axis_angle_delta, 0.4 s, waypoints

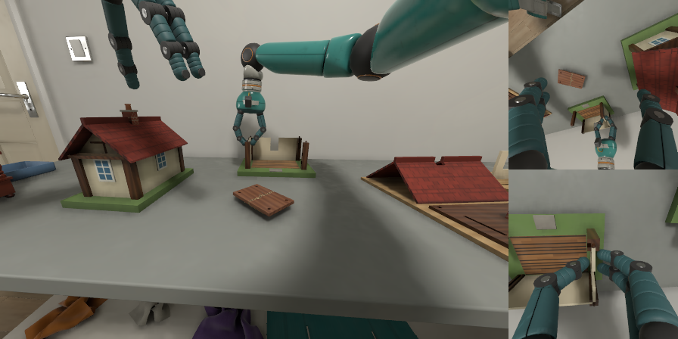R 564 -457 102, 6 3 -100, 73 68 7, 11, tips 0 -14 146, 12 14 146, -12 13 147. L 441 -160 238, 4 -25 -97, 99 17 0, 126, tips 0 75 145, 12 -74 147, -12 -74 147. Base. Head -46 18. Camera 159 -67 184, 66 -68 -31, -72 -70 0

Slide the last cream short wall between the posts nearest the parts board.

right position: 0.0 0.0 0.4; gripper: 1.4; thumb: 0.0 -0.1 0.0; index: 0.0 0.1 0.0; middle: 0.0 0.2 0.0
left position: 0.0 0.1 0.0
base: 0.0 0.0 0.0
